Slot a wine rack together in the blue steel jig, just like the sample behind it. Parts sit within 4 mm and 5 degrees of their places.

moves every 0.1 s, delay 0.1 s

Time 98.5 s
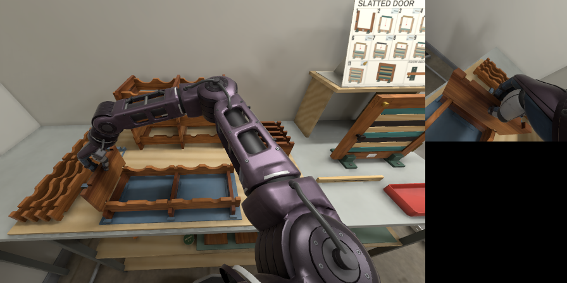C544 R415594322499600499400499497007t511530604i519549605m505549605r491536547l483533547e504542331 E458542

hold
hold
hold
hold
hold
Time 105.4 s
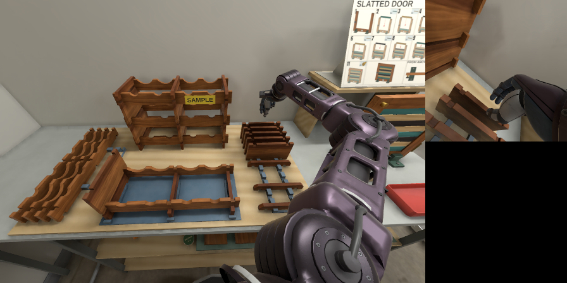C544 R559594401499600499496501600016t512525604i520553605m505554605r492534555l482533550e581555314 E458542

R501518505
R500512501
R499506500
R499502499
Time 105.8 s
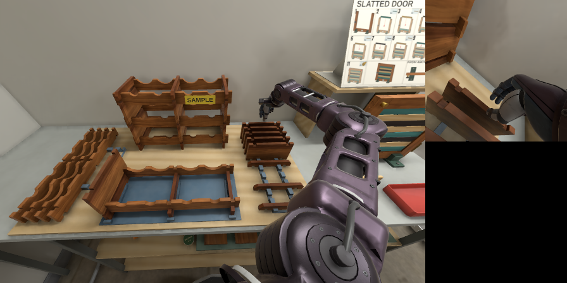C544 R561602405500600500496500600016t512525604i520553605m505554605r492534555l482533550e579555316 E458542

R499500499
hold
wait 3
R498499499
R498499500
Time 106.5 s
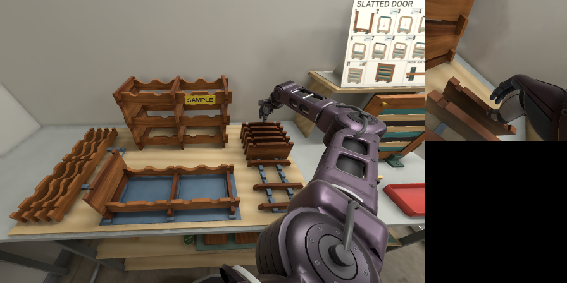C544 R561603405500600500496500600016t512525604i520553605m505554605r492534555l482533550e579555316 E458542

hold
hold
hold
R499506499
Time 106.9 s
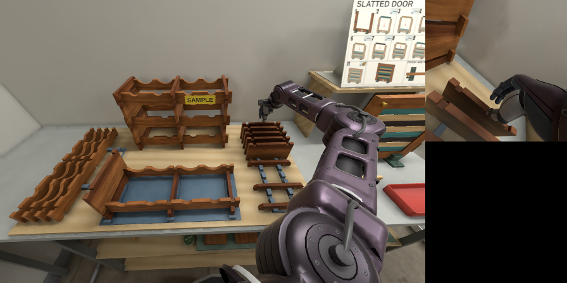C544 R561603405500600500496500600016t512525604i520553605m505554605r492534555l482533550e579555316 E458542

R498513499500499499500
R498516499
R499515499
R499514499
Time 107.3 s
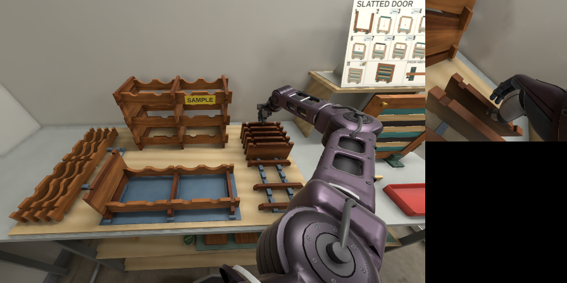C544 R560608405501600500495500600016t512525604i520553605m505554605r492534555l482533550e578556317 E458542

R499512499
R499507499
hold
hold
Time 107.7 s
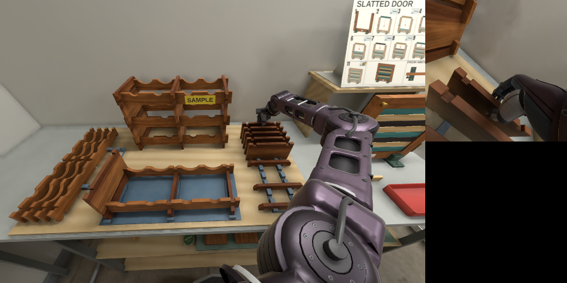C544 R560612405501600500495500600016t512525604i520553605m505554605r492534555l482533550e578556317 E458542

hold
Rt500505500i500495500m500496500
hold
Rt500505500i500494500m500496500
R499500499t500499500i500499500m500495500
Rm500497500
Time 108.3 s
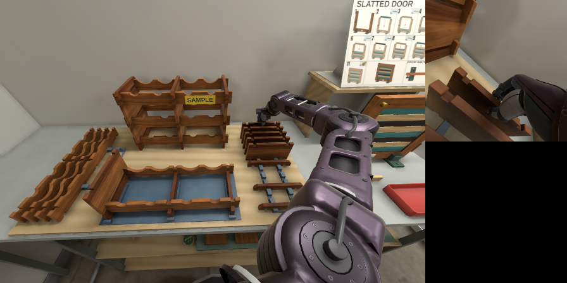C544 R560612405501600500495500600010t512528605i520550606m505550605r492534555l482533550e578556317 E458542

Rt501511497i499494498m500497499r500500499l501500499
Rt502521492i498490496m500495496r500500497l501500498
Rt503527489i498487495m500491495
Rt503525490l500500498
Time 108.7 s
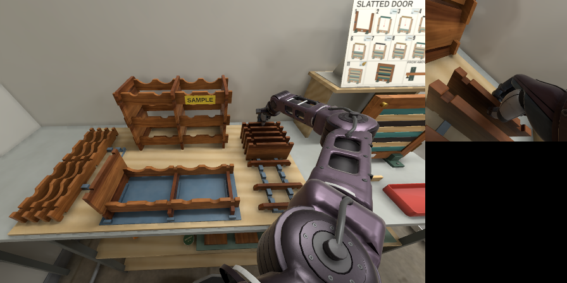C544 R560612405501600500495500600008t512529604i520549606m505549605r492534554l482533549e578556317 E458542

Rt503523490m499490495r500500498l500500498
Rr500500498
Rr500500498l501500498
hold
R499498499r500500498l500500498
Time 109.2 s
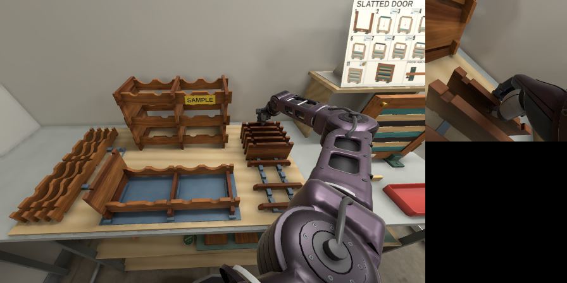C544 R560612405501600500495500600007t513530604i521549606m506549605r492534551l483533546e578556317 E458542

R499490499
R499480499
R499467498r500501498l500501499
R498456498
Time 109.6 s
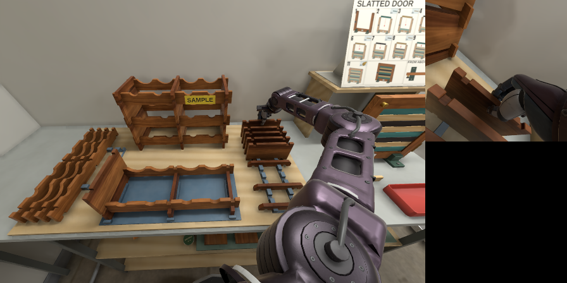C544 R560608405500600500495500600007t513530604i521548606m506549605r492534549l482533545e578556317 E458542

R498447497
R497443495500498500500
R491444487500495500500i496487494r499501499l500501499
R483449478500491500500
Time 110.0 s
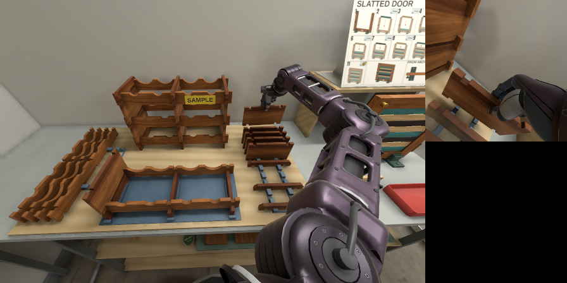C544 R560587404500600500493500600006t513530604i521548606m506549605r492535548l482534544e579554316 E458542

R475460468500486500500
R469471462499482500500
R465481460499480500500
R464488461499480500500e508506492
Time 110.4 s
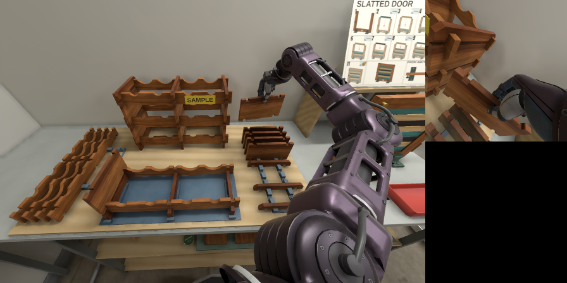C544 R550572391500600500473500596006t512530604i519549605m506549605r491535547l482535543e582553313 E458542

R463494462499480500500e507506493
R462497462499479500500e506504495
R461498462499479500500e504502496
R459500462499479500500
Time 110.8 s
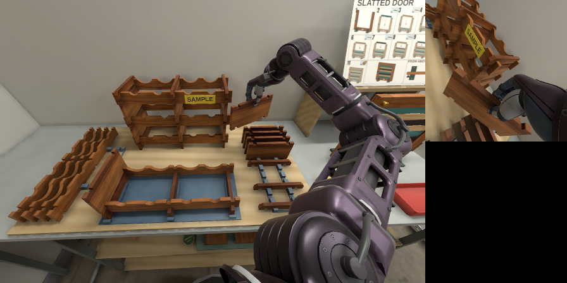C544 R535569376501600501448500585006t512530604i519549605m506549605r491535547l482535543e585554310 E458542

R458502464499479501500
R458503465499479501500
R458504465499479501500
R458504466499479500500
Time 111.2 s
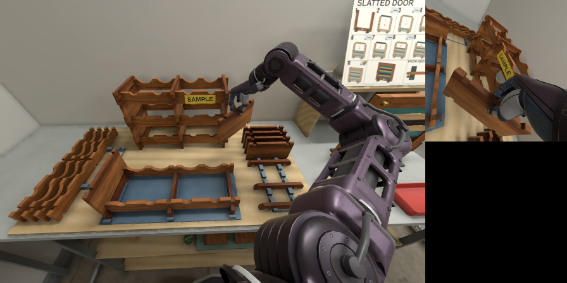C544 R519569361501600501426500567006t512530604i519549605m506549605r491535547l482535543e585554310 E458542

R457505466499479500500
R456505467499479501500
R456506468499480501500
R456507468500480501500
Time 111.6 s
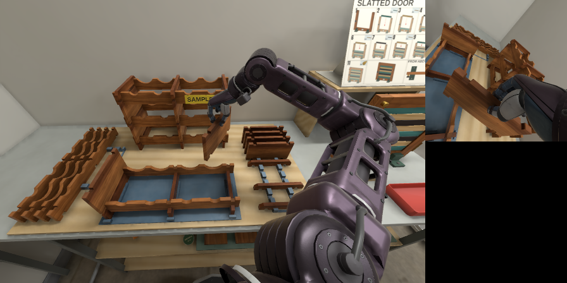C544 R503571348500600500410500543006t512530604i519549605m506549605r491535547l482535543e581552314 E458542

R456508469500479500500
R456509470499479500500e475491518
R454511470499481500500e473490519
R454513471500483501500
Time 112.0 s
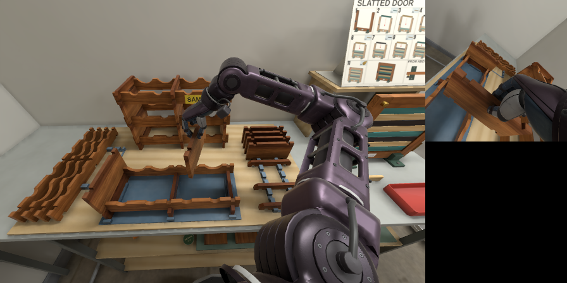C544 R485575336501600500401501515006t512530604i519549605m506549605r491535547l482535543e572550321 E458542

R458517474500486501500
R463519478499490501500
R472521483499494500500
R481522489500496500500
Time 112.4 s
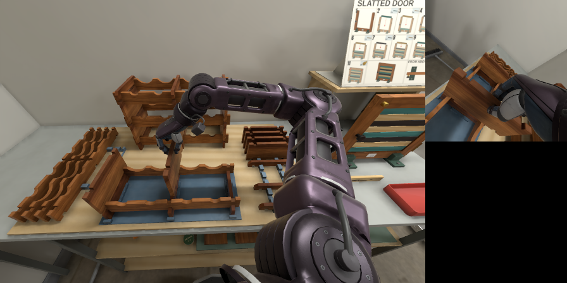C544 R469582326500600500400500498006t512530604i519549605m506549605r491535547l482535543e559548329 E458542

R490519494
R495513496
R498507498
hold
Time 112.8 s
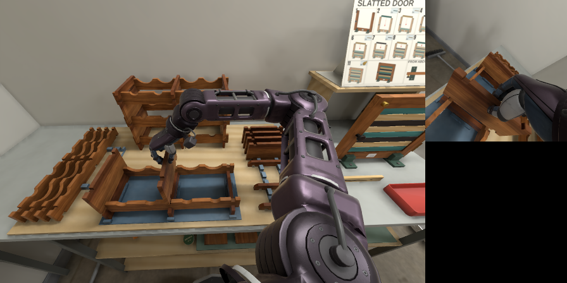C544 R465589324500600500400500495006t512530604i519549605m506549605r491535547l482535543e555549331 E458542

R500501499
hold
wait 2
Rt504523490i498487495r500501500l501499503
hold
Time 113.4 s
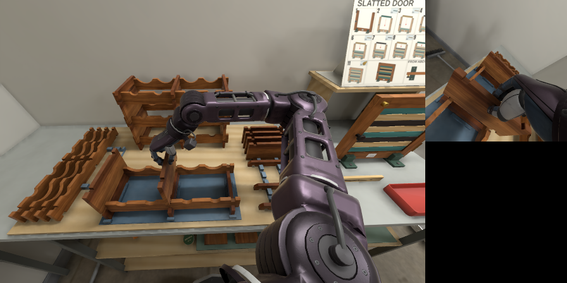C544 R466590324500600500400500495006t512530604i519549605m506549605r491535547l482535543e555550331 E458542

hold
Rl501499502
hold
Rl501498501
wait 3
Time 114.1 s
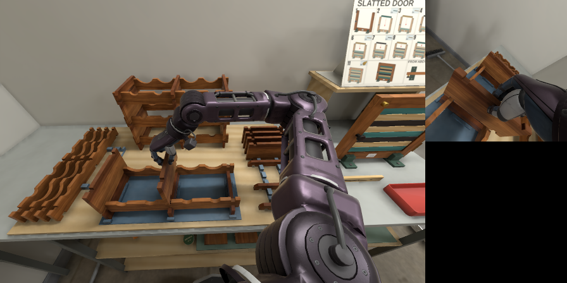C544 R466590324500600500400500495007t513530604i519549606m506549605r491536547l483532547e555550331 E458542

R499503498500500501500
R499507498499500502500
R499510498
R500510498
R500509498
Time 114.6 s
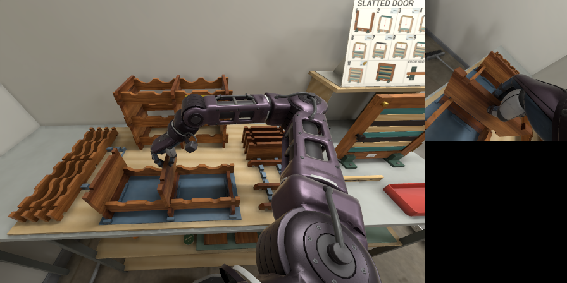C544 R465592324498600499400498495007t513530604i519549606m506549605r491536547l483532547e555551331 E458542

R500508499500501500500
R499508499
R499508499
R499507499
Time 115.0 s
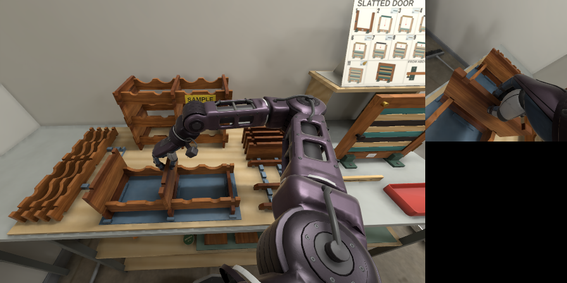C544 R465596324498600499400498496007t513530604i519549606m506549605r491536547l483532547e555553331 E458542

R500507499
R500504499
hold
hold
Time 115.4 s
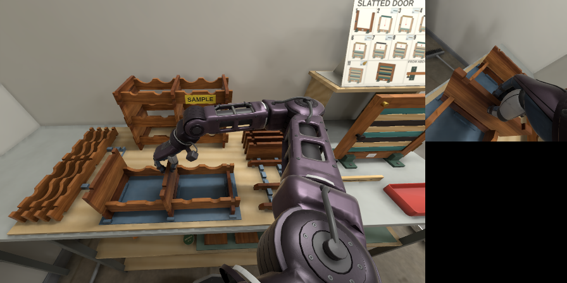C544 R465599324498600499400498496007t513530604i519549606m506549605r491536547l483532547e555554331 E458542

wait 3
Rt498491499i500505500m501505499l500499502
Rt499491499
Rt499491499l501499502
R499500499t499494500i500505500m500506501l501499502
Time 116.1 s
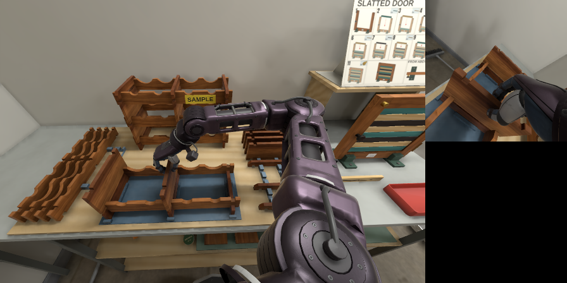C544 R465599324498600499400498496017t512523603i519553605m506553604r491536547l483531548e555554331 E458542

R499501499t500500501i499503500m498503501l501499502
Rt500502501i499501500m498501501l501499502
Rt500503501i499500500m498499501l501499501
hold
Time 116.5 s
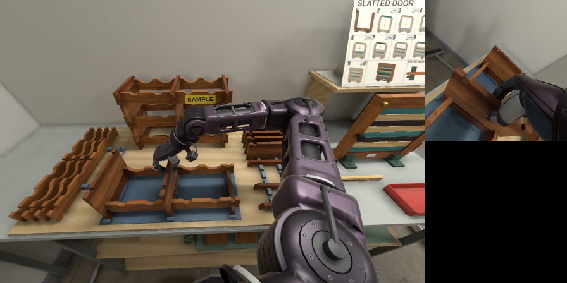C544 R465599324498600499400498496022t511522604i519556606m505556605r491536547l483529551e555554331 E458542

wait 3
R500492499t502503499i502499499m501499499r500497508l499504499
R502484500t502508498i501496499m501496498r500498507e504491498
R510479506t501504499i501498499m501498499r500499507
R520480514500502500500t501508498i500496499m500496499r500500501l500501499
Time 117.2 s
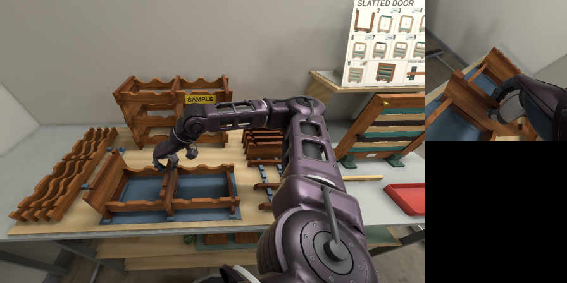C544 R465596324498600499400498496015t513526604i519554605m505554605r492534553l482532550e556552331 E458542

R532482523500506500500t501513496i499494498m500494498r500500498l500500498
R540485529500511500500t501513495i499494498m500494497l501500498
R542488530500515500500t499491503i501503502m500503502r500500502l500500501
R540490528500518499500r500500502
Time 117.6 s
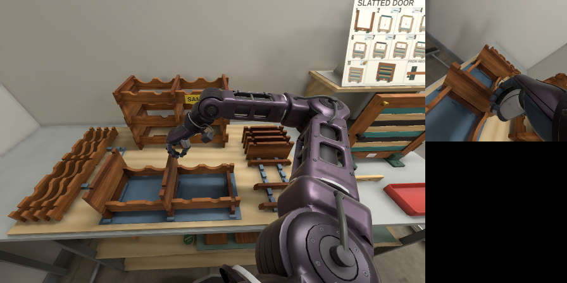C544 R477589333498600499400498504000t514539600i519548603m505548602r492534553l482533548e567551325 E458542

R537492527500519499500
R535493526500519499500r500500501
R534494525500520499500i500501500
R535494525500520499500
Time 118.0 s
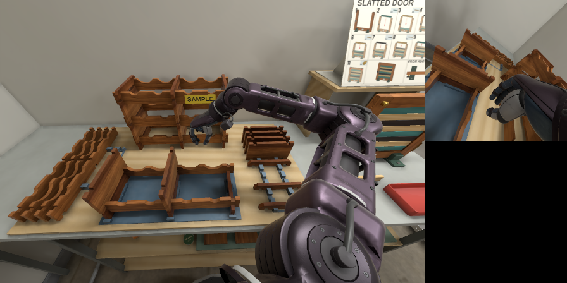C544 R493586345498600499404498529015t512525605i520553606m505553605r492534555l482533550e578553318 E458542

R535495526500520499500
R535496526500520499500
R535496526500520499500
R535497525501519499500
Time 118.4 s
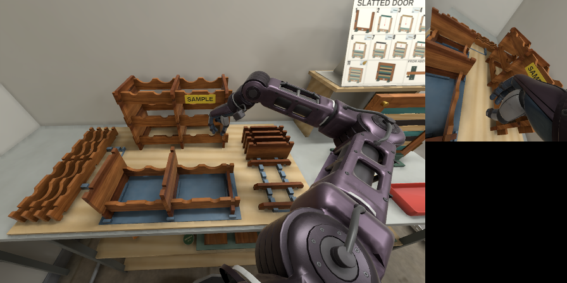C544 R507584356498600499417499555016t512525605i520554606m505553605r492534555l482533550e584554312 E458542

R535498525501519499500
R534499525500519500500
R534500525500520500500
R535501525500520499500
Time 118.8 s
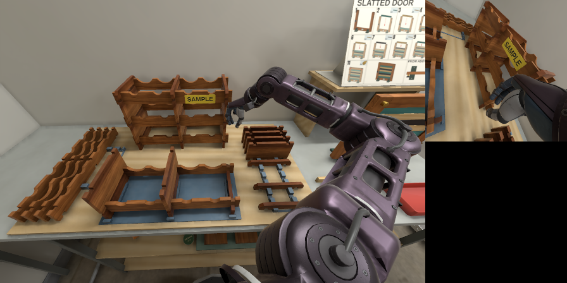C544 R522583366498600499435499576016t512525605i520554606m505553605r492534555l482533550e587555308 E458542

R535502525501519499500
R534504526501519499500
R534506525500520499500
R534508525500520499500
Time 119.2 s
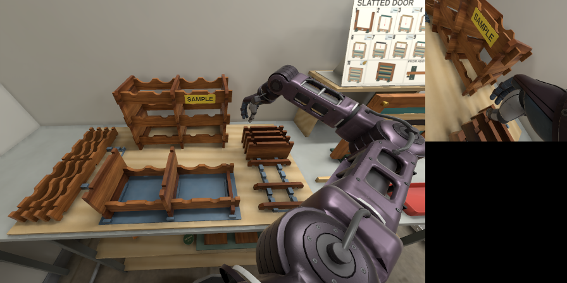C544 R536584377499600500458499591016t512525605i520554606m505553605r492534555l482533550e589555306 E458542

R534512526500519499500
R534515526501518499500
R532520524501515499500
R528523520501511499500
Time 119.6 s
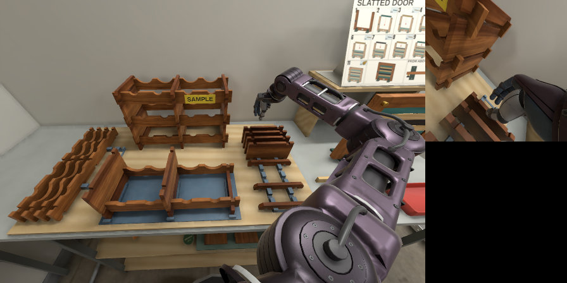C544 R551589388499600500484500599016t512525605i520554606m505553605r492534555l482533550e588555307 E458542

R520524514500506499500
R512522509500503499500
R506518504501502500500
R502512501501501500500
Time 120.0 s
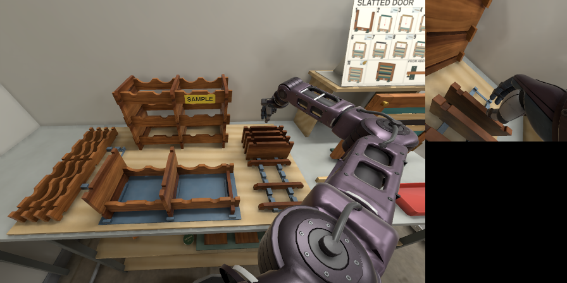C544 R560598395500600499495501600016t512525605i520554606m505553605r492534555l482533550e586555309 E458542

R500507500
R499503500
hold
R499500499
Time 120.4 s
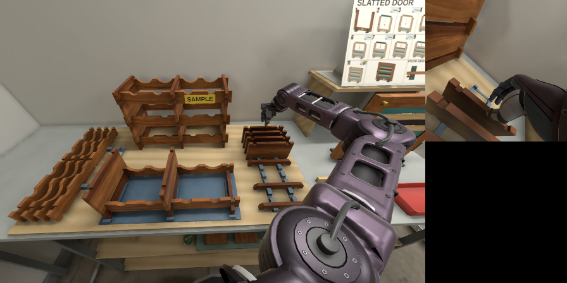C544 R561602395500600500495500600016t512525605i520554606m505553605r492534555l482533550e586555309 E458542

hold
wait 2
R499506499
R499514499
R499517499
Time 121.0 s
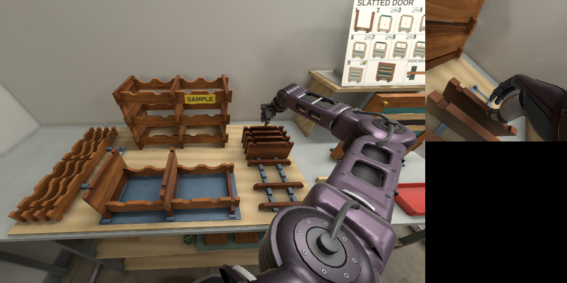C544 R561603395500600500495500600016t512525605i520554606m505553605r492534555l482533550e586555309 E458542

R499515500
R499513499
R499513499
R499508499
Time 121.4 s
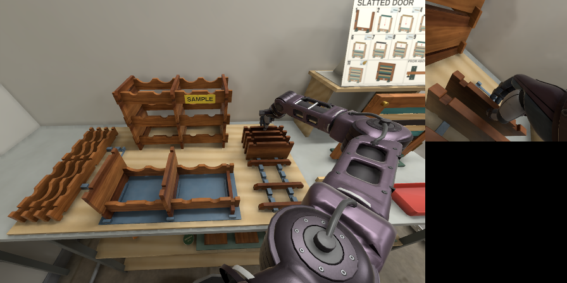C544 R561609395500600500496500600016t512525605i520554606m505553605r492534555l482533550e586555309 E458542

hold
hold
hold
Rt500506500i500494500m500495500
hold
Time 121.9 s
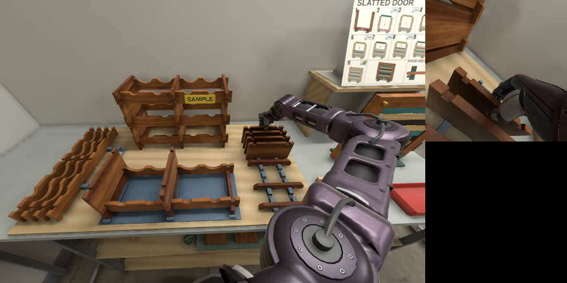C544 R561612395500600500495500600016t512525605i520553606m505553605r492534555l482533550e585556310 E458542

Rt500506500i500494500m500495500
Rt501505498i499497499m500498499
Rt502515495i498493497m500494497r500500498l500500499
Rt503523490i498490495m500490494l501500498
Rt503525489i498488495m500489494r500500497
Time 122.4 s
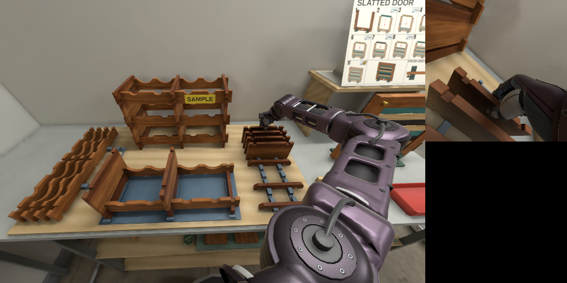C544 R561612395500600500495500600008t513529605i520549606m505549605r492534554l482533549e585556310 E458542

Rl501500498
Rr500500498l501500498
Rr500500498
Rm498489494r500500498l500500498
R499497499
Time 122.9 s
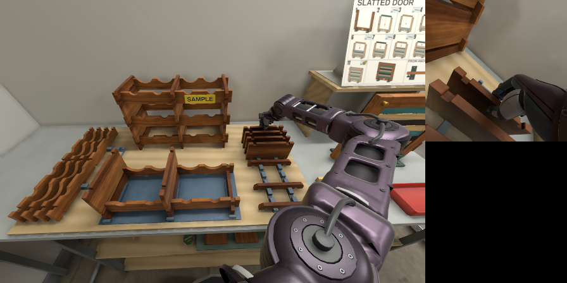C544 R561612395500600500495500600007t513530604i520549605m507549605r492534551l483533547e585556310 E458542

R499490499r500500498l500500498
R499480499
R499468499
R498457499m499489495r500501499l500501499
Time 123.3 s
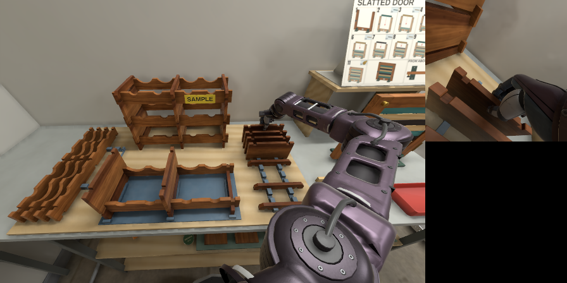C544 R561608395500600500496500600007t513530604i520549605m505549605r492534549l482533545e586555309 E458542

R496448498500498500500
R493445496500496500500
R487450489500490500500r500501499l500501499
R481458481500485500500
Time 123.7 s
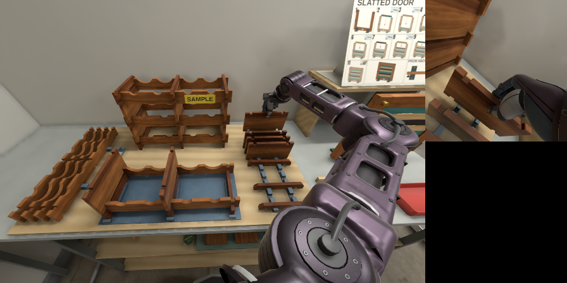C544 R560589395500600500493500600007t513530604i520549605m505549605r492534548l482534544e586554309 E458542

R479469476500481500500
R479478474500480500500
R480487474499480500500r499501499
R480491473499480500500e506503493
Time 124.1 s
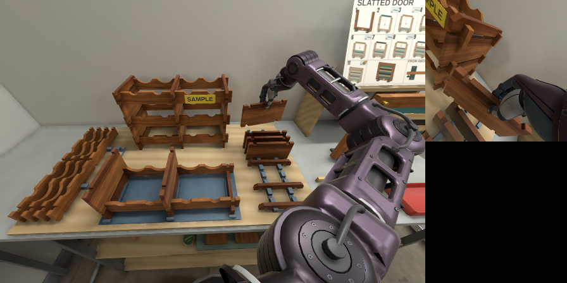C544 R552576386500600501470499595007t513530604i520549605m505549605r492535548l482535543e588553307 E458542

R480495472500479500500
R480497471500480500500
R480499471499480500500e506495489
R480501470499480500500e507493489
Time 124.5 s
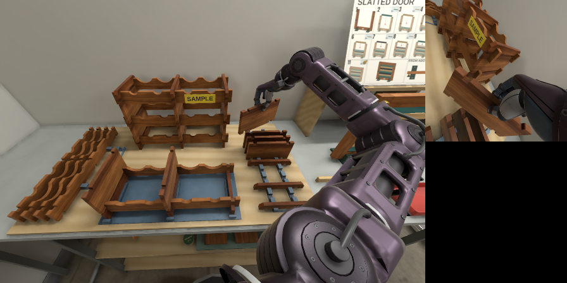C544 R545573375500600501444499583007t513530604i520549605m505549605r491536547l482535543e590554303 E458542

R481503470499480500500e507492488
R481504471500480501500
R481505471499480501500
R481507471499480500500
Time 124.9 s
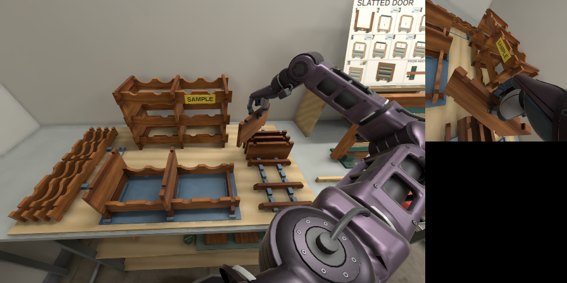C544 R537574363500600501423500564007t513530604i520549605m505549605r491536547l482535543e593551299 E458542

R482508471499480500500
R482509471500479500500
R482509471500480500500
R483510471499480500500
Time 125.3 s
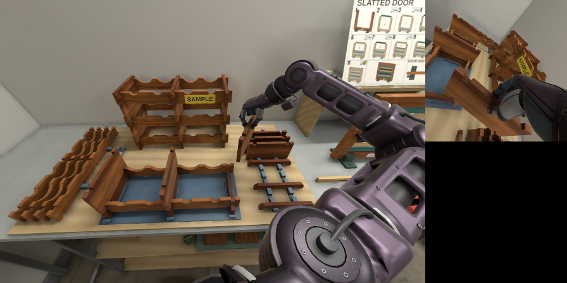C544 R530577352500600501408500540007t513530604i520549605m505549605r491536547l482535543e595552297 E458542

R483510472499480500500
R483511472499481500500
R482513471500483500500
R482514470499485501500
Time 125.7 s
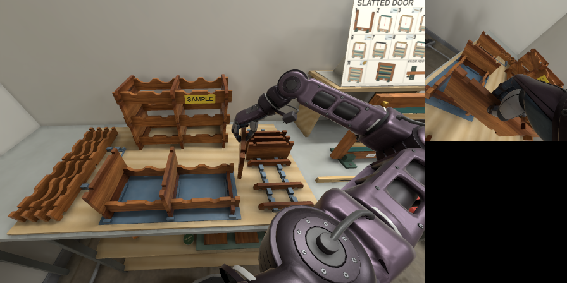C544 R524581340501600500401500513007t513530604i520549605m505549605r491536547l482535543e595552296 E458542

R484514472499489501500
R486512476500493500500e501504499
R490510483
R493507489500499500500
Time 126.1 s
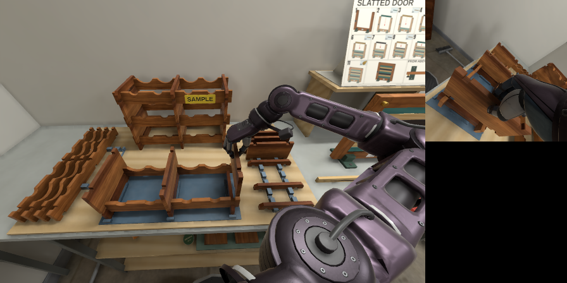C544 R518587329500600500400500497007t513530604i520549605m505549605r491536547l482535543e595552296 E458542

R496504494
R498502497
hold
hold
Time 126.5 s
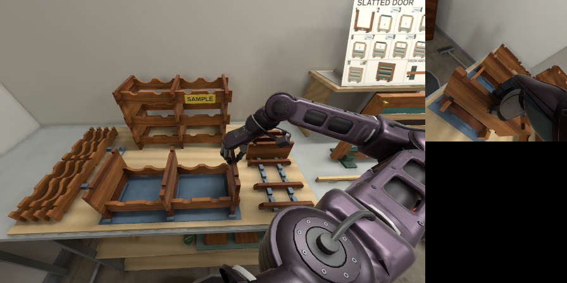C544 R516589326500600500400500496007t513530604i520549605m505549605r491536547l482535543e595553296 E458542

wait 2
Rt502523490m499488494l501499503
hold
Rl501499503
Rl501499502
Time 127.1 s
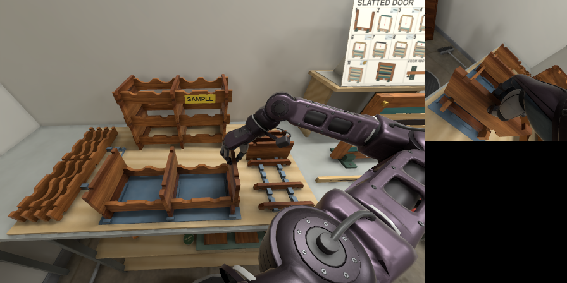C544 R516589326500600500400500496007t512530604i520549605m504549605r491536547l482534545e595553296 E458542

Rl501499502
Rl501499502
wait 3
R499504500499499501500
R499508500
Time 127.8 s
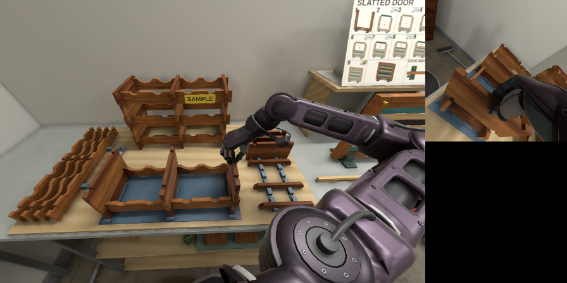C544 R516589326500600500400500496007t512530604i520549605m504549605r491536547l483532548e595553296 E458542

R499510500499499501500
R499510499
R498509500
R499509499
